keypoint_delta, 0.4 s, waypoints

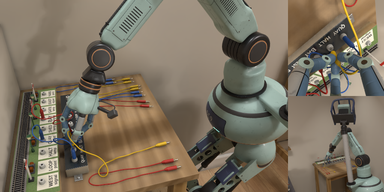R -205 531 588, -35 89 -30, -66 -46 -59, 6, tips 0 -9 145, 11 5 147, -10 4 146. Base. Camera 612, 0 55 83, 100 0 0

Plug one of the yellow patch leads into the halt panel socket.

R501502500494497497502503503t500508496i485493491m514493492 B500500500
